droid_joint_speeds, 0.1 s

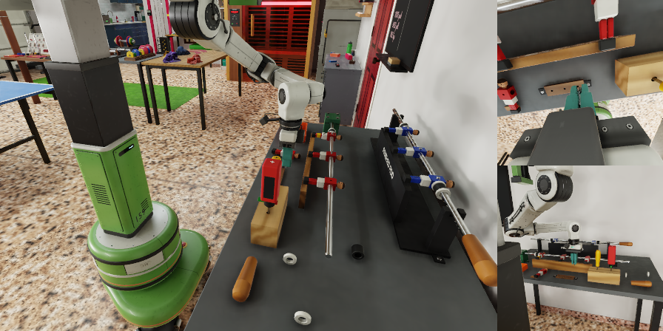R joints -75 63 111 125 -56 -90 -55, 610 16 921, 0 0 -100, 0 -100 0, 8. Torso joints 545. Base. Camera 693 -782 1366, -23 83 -50, 96 26 0

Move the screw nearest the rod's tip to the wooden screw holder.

[-0.30, -0.05, 0.45, 0.00, 0.31, 0.26, 0.08, 0.95, 0.000, 0.000, 0.000, 0.00]
